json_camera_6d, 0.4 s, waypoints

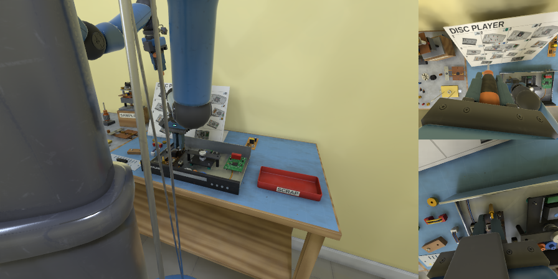R -137 27 870, -1 90 43, 94 16 -31, 16. L -224 -327 866, 7 78 62, 84 29 -46, 30. Base. Camera 436, 1 -90 -43
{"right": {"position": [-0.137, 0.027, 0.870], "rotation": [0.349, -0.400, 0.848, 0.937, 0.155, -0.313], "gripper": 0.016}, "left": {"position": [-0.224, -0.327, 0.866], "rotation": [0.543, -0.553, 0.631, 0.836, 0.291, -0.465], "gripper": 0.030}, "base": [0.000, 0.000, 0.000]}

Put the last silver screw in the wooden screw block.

{"right": {"position": [-0.133, 0.025, 0.869], "rotation": [0.341, -0.398, 0.851, 0.940, 0.151, -0.306], "gripper": 0.016}, "left": {"position": [-0.224, -0.327, 0.866], "rotation": [0.547, -0.546, 0.635, 0.834, 0.293, -0.467], "gripper": 0.000}, "base": [0.000, 0.000, 0.000]}
